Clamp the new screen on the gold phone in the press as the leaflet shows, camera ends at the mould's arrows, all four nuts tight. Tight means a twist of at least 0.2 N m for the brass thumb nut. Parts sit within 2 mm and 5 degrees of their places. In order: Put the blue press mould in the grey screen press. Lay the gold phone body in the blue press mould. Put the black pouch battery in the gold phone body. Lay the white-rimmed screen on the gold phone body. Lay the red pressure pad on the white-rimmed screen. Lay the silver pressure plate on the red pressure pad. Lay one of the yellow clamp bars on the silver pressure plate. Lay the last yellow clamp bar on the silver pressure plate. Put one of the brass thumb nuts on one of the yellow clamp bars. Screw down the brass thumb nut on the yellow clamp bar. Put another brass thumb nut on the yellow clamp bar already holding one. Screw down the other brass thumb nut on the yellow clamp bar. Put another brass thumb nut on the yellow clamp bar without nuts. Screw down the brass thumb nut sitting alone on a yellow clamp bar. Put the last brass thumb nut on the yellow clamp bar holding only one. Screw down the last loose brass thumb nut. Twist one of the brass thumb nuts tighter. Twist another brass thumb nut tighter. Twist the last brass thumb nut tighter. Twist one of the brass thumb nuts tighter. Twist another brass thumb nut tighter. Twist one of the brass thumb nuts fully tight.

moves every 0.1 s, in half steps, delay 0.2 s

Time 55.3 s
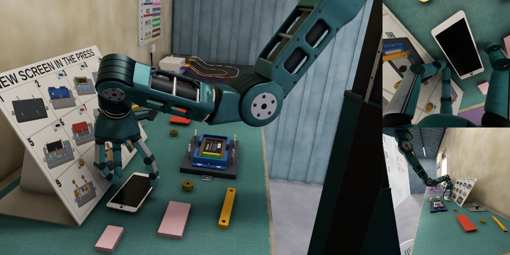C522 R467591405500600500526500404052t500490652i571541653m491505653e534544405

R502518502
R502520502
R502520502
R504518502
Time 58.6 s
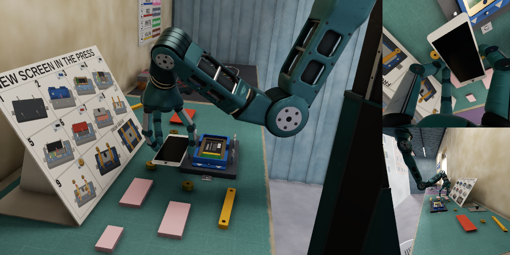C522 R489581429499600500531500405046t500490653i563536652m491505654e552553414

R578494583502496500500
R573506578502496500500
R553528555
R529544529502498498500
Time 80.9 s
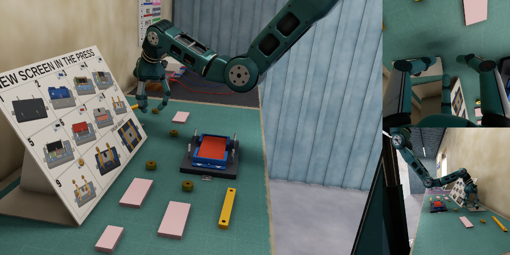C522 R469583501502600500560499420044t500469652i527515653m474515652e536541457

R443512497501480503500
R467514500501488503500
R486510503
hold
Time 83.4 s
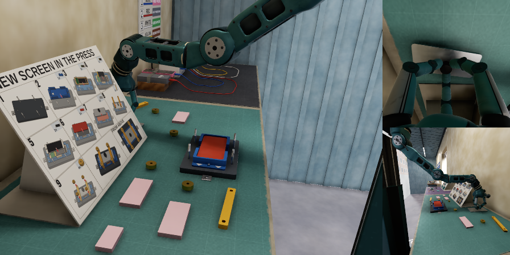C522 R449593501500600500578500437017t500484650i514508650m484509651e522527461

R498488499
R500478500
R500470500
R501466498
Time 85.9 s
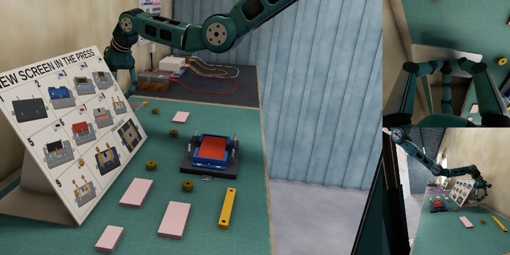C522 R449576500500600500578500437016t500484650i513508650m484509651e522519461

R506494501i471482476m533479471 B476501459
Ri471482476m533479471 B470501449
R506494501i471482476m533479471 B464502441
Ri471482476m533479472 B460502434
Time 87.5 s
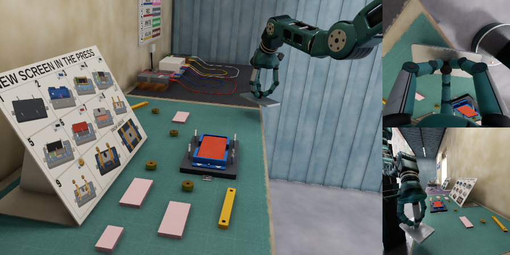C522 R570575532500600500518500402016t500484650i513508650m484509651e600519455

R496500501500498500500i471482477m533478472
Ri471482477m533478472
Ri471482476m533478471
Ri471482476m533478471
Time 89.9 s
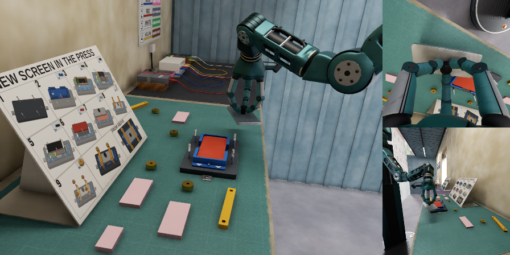C522 R543574481500600500474500403016t500484650i513508650m484509651e589531424

R426504400498522500500i472481478m533477471
R440518420498518500500i472481478m533477471
R459532443498514500500i472481478m533477471
R480536471i472481478m533477471
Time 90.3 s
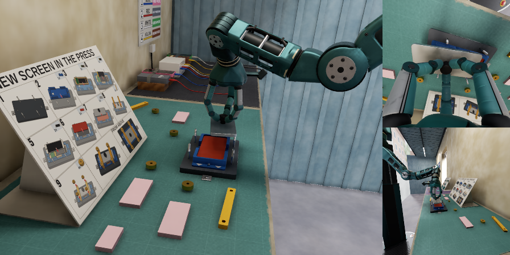C522 R526575458500600501457501410016t500484650i513508650m484509651e578527415

R497530493i472481478m533477471
R500514502i472481478m533477471
R502502502i472481478m533477471
R500498500500500500500i472481478m533477471
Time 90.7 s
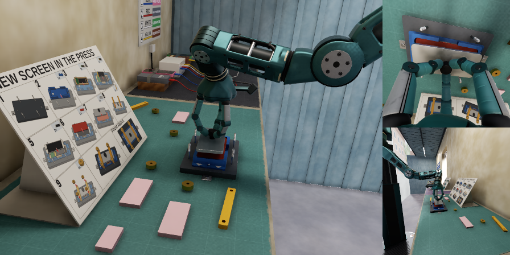C522 R520582450500600500452500413016t500484650i513508650m484509651e574525412

Ri472481478m533477471
Ri472481478m533477471
R502498502500500498500i473481478m533477471
R505496503500504492500i473481478m533477471
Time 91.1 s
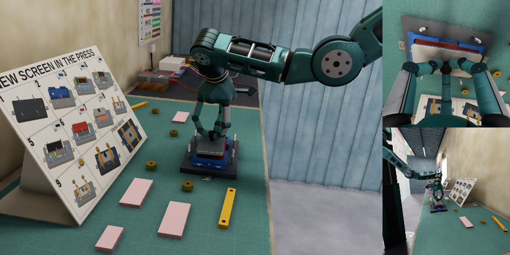C522 R520583451500600500451500413016t500484650i513508650m484509651e574525412

R505496503502506487500t500525484i473481478m533477471
R502500502i473481478m533477471
R500504500i473481478m533477471
R502508500i473481478m533477471
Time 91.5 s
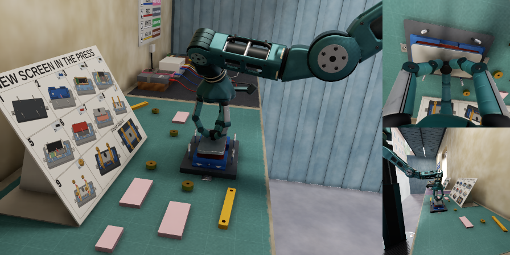C522 R521582451506600500450503414016t500484650i513508650m484509651e571522413

R500508498i473481478m533477471
R497504496i473481478m533477471
R495500495498500502500i473481478m533477471
R498504498498500509500i473481478m533477471
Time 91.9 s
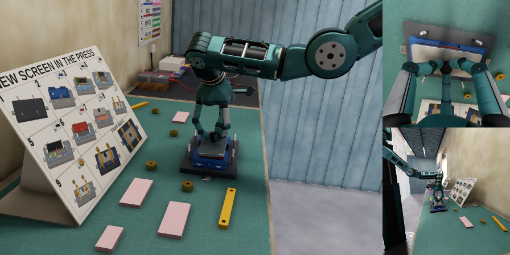C522 R521584451506600500449504414016t500484650i513508650m484509651e570521413

R504506501498500511500i473481478m533477470
R507504503i473481478m532477471
Ri473481478m532477471
Ri473481478m532477471
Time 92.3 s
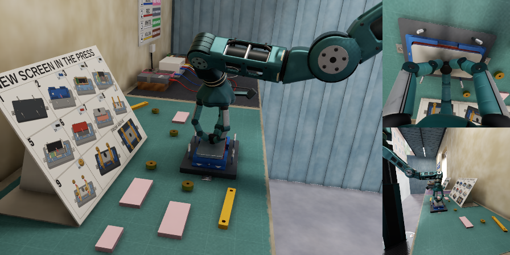C522 R521585451502600499449500414016t500484650i513508650m484509651e573523413

Ri473481478m532476470
Rt500526483i473481478m532476470
Ri473481478m532476470
Ri473481478m532476470
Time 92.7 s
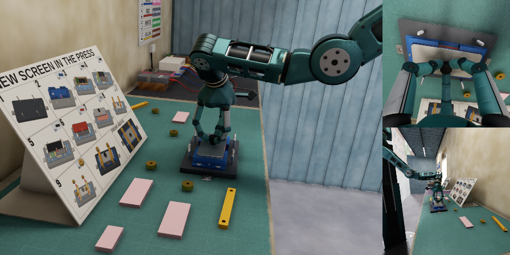C522 R521586451501600499449500414016t500484650i513508650m484509651e573524413

R502500500t500523485i475483481m531479474
R500500500t500511494i488492493m515489491
R500498500t500499500i500500501m501500500
R500496500i501500500m499500500
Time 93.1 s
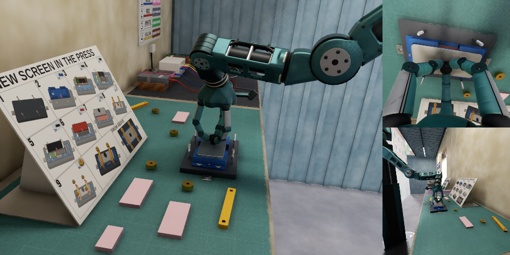C522 R521585451501600499449500414016t500484650i513508650m484509651e573524413

Rt500499500i501501500m499500500
Rt500499499i501501499m499500499
Rt500497499i503501499m498501499
R500496500t500488501i511506500m491505500
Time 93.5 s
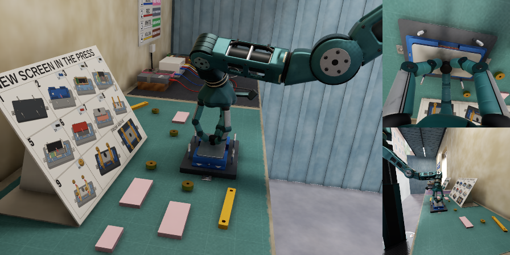C522 R521585451501600499449500414022t500482650i515509651m481511652e573524413

R500494500t500482503i516509502m486508501
R500484500502498500500t500480502i518511502m483510501
R501472496506496499500t500481501i518510501m483510501
R500472478507480497500t500481500i517510500m484509500
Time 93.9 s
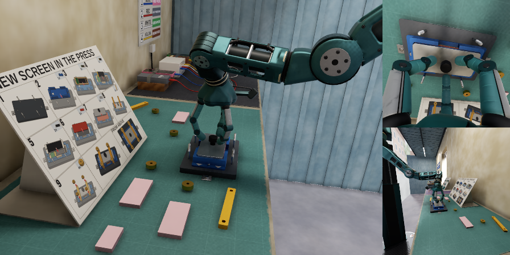C522 R521584451501600499449500414042t500470651i524514651m474515652e573524413

R495480450509456496500t500482500i517510500m484509500
R493492430509434496500t500482500i517510500m484509500
R494504418510420498500t500483500i516509500m484509500
R495512411508414500500t500481500i516509500m484509500
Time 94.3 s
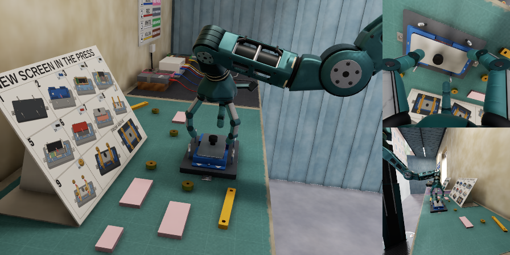C522 R520579444502600506471506405096t500443652i548528653m451528653e576528407

R495516409509414502500t500483500i515509500m484509500
R493516412509414504500t500483497i515509497m485509497
R494516414507416505500t500488496i515508494m486508494
R494516414505416505500t500488494i511506494m490506494
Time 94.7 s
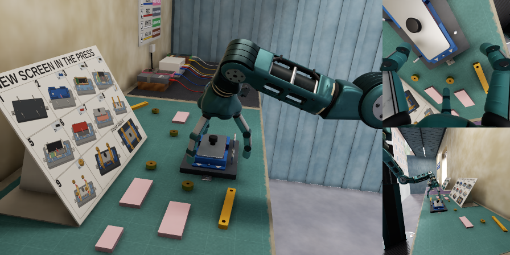C522 R519581427497599513527513405139t500421653i567539653m433539653e590539396

R494516414505416507500t500492496
R496516423504424509500
R496516434502434510500t500500499
R495518452500452508500t500501500
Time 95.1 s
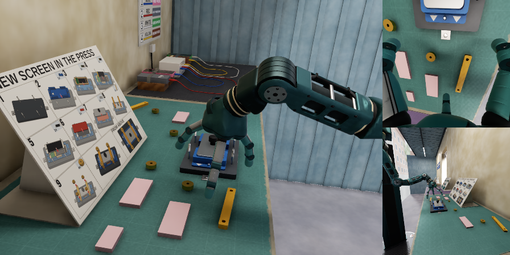C522 R517584408485598513578520441148t500406647i581547647m419547647e604545391

R496520470498470502500
R499516486498486500500
R499508496498496500500
hold
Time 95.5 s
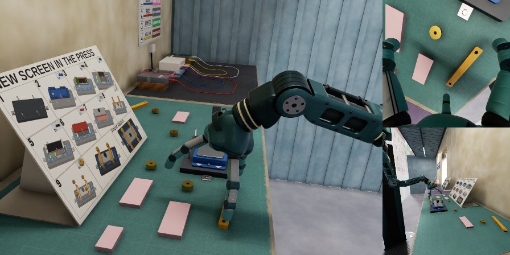C522 R516588396477597507594524476148t500405646i582547646m418547646e611547391

hold
R498508500
R496516499
R496520499
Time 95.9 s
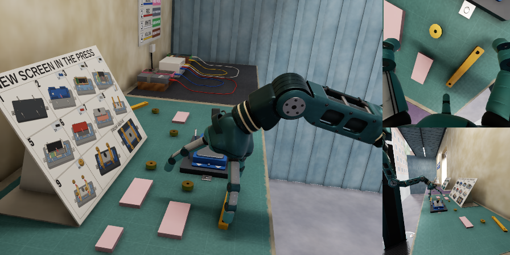C522 R516589396476597506594524477148t500405646i582547646m418547646e612547391

R498520498
R498518500
R500514502
hold
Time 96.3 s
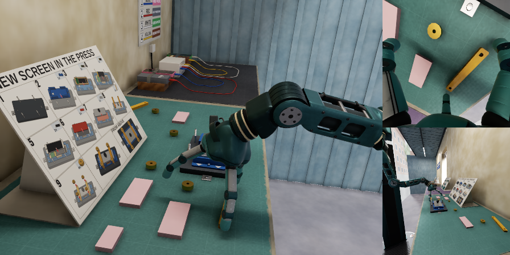C522 R515593396477597506594524476148t500405646i582547646m418547646e611547391

R502502500
hold
hold
Ri494497505m506497505
Ri486492506m513492506
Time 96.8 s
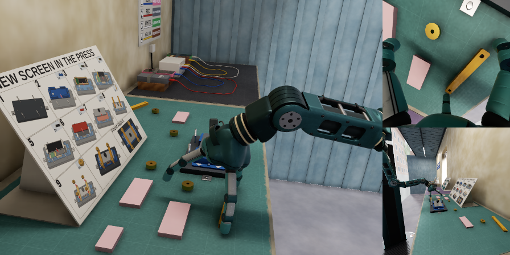C522 R515595396476597506594524476148t500405646i582547646m418547646e612547391

Ri488493505m511494505
Ri493496502m507496502
Ri492496502m508495502
Ri490494503m510494503
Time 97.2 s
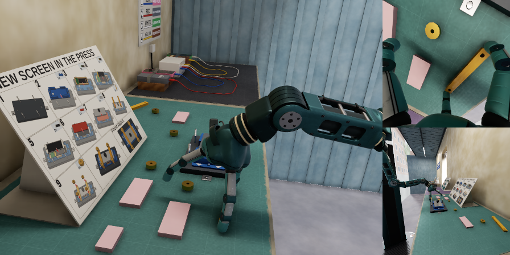C522 R515595396476597506594524476148t500405646i573542651m426543651e612547391

Ri488493503
Ri485492504
Ri484491505
Ri484491505
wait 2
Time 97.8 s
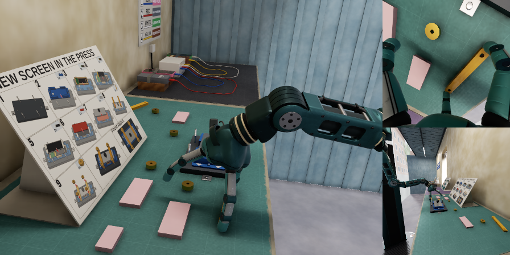C522 R515595396476597506594524476148t500405646i571541651m426543650e612547391

hold
R500486500
R499472504498504500500
R501462524498520500500
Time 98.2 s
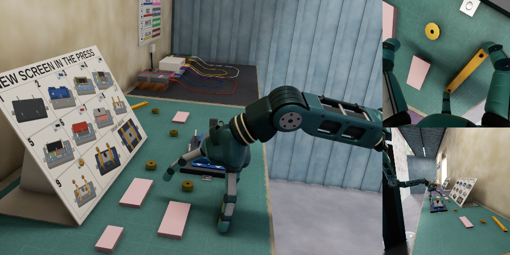C522 R515595396477597506594524476148t500405646i571541652m425543650e612547391

R505456550500540500500
R508462576500562498500
R510470594500580498500
R510476604502588500500
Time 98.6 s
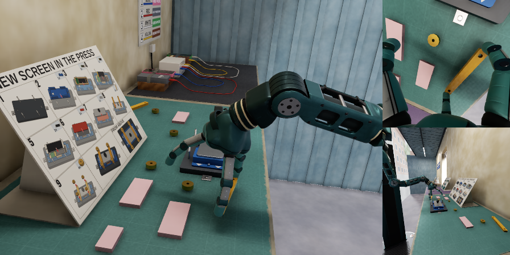C522 R516587401477597509589525462148t500405646i569540652m424544649e610547391

R508476606502588500500
R508476606502588498500
R509478602502586498500
R507482592502576498500
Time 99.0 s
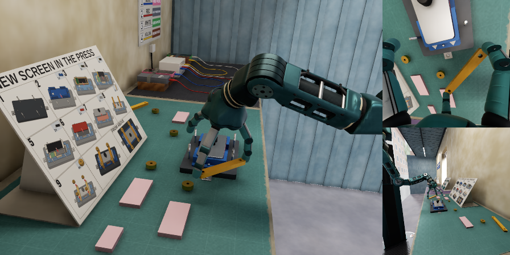C522 R518582423487597520549524416148t500405646i569540652m424544649e599543393

R507488578502564498500
R506498554500544498500
R504506532500526500500
R503504516500514500500
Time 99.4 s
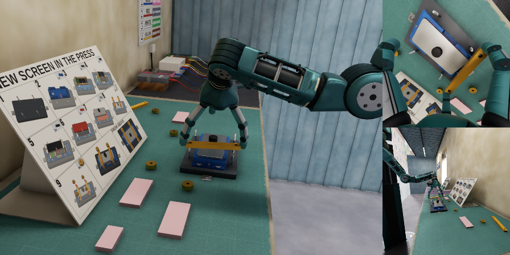C522 R520578444501597524496524403148t500405646i569540652m424544649e583535400

hold
hold
hold
R501502496502500498500
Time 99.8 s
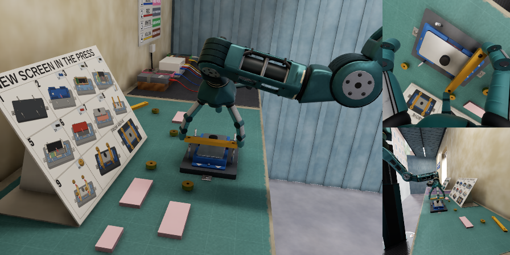C522 R521579448504597524483524404148t500405646i569540652m424544649e580532403

R503504495502502498500
R504504497500502498500
R502506498
R500510500
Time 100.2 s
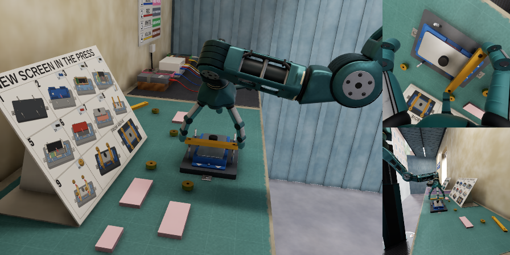C522 R521580448505597525483525405148t500405646i569540652m424544649e579532402

R500512500
R500512500
R500512500
R500512500
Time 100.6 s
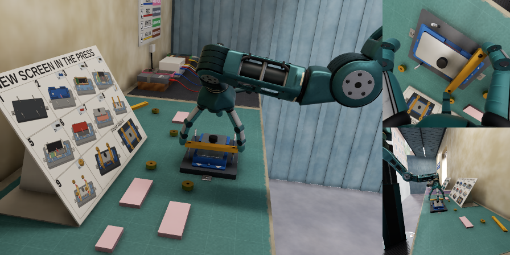C522 R521582448506597524482525405148t500405646i569540652m424544649e579531402

R502512500
hold
hold
hold
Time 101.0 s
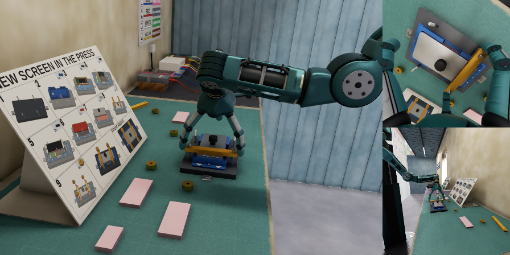C522 R521585448506597524482525405148t500405646i569540652m424544649e579532402

Ri498499500m509495503
Ri499500500m503498501
R500498498i500500501m499500500
Rt500498499i500500501m498501499
Rt500497498i500500501m498501499
R500498500t500497497i501501500m498501498
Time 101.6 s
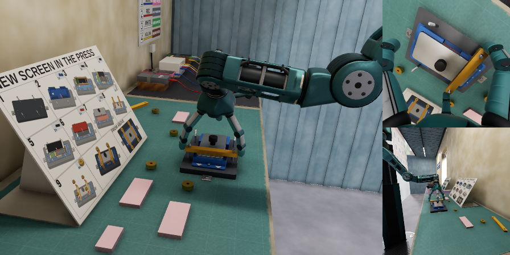C522 R521585448506597524482525405148t500405646i571541652m423544649e579532402

R500498500t500496497i506503498m495503496
R500494502t500499500i510506494m494504496
R500486512500496500500t500502502
R501478526500488502500t500504503m498501500
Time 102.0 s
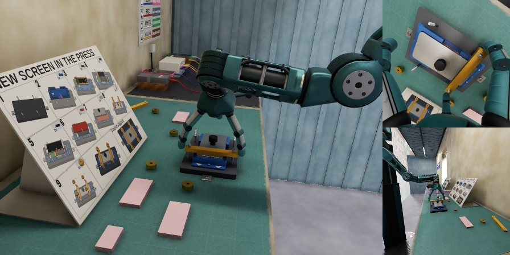C522 R521585447506597524483525405148t500402643i573542652m420546647e579532402

R501484551500476502500m501499501
R502492575500466500500m502499502
R502496585500462500500
R501498581500462502500t500501500
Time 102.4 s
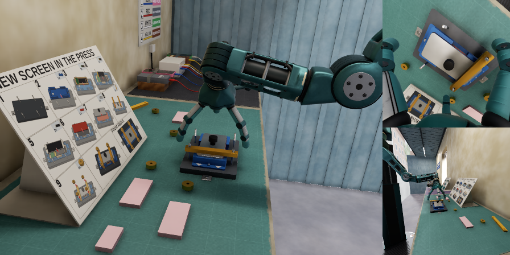C522 R521581452503597525489525404148t500404646i581547647m416549644e582533405

R500500565500470502500
R500500545500478502500
R500498522
hold
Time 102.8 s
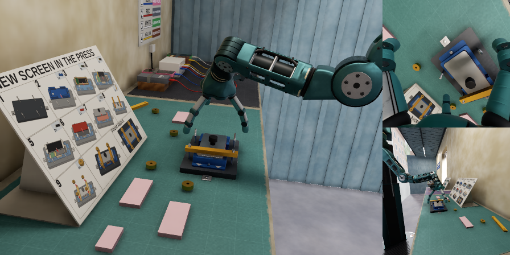C522 R521581469497597524516524404148t500405646i582547646m417548646e586534412

hold
hold
hold
B505500502
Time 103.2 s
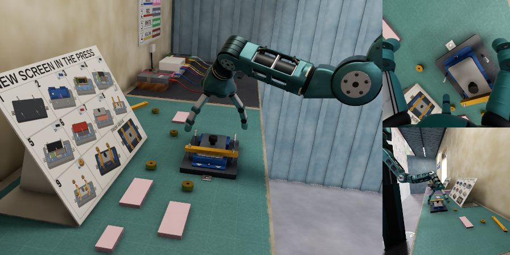C522 R521580473494597524522524406148t500405646i582547646m418548646e587534413

B513500506
B523500510
B532500514
B541501518
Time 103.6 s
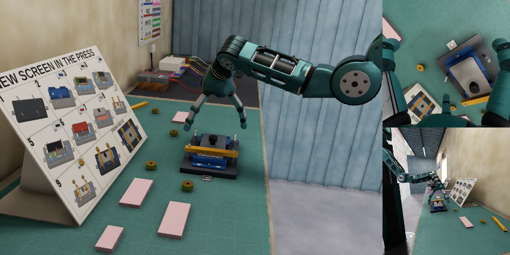C522 R520580474494597524522525406148t500405646i582547646m418548646e586534415

B548501522
R498502500 B554501523
B559501524
B564502528
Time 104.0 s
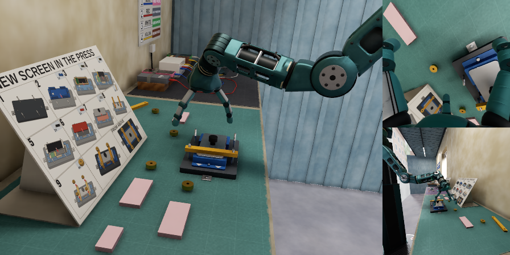C522 R510580485493597524528525407148t500405646i582547646m418548646e579534429

B566502529
B568502529
B568502528
B567502528
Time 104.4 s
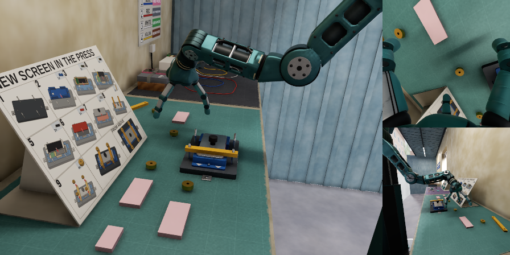C522 R495580498491597523534525409148t500405646i582547646m418548646e566534450

B565502527
B560502526
B555501524
B550501520
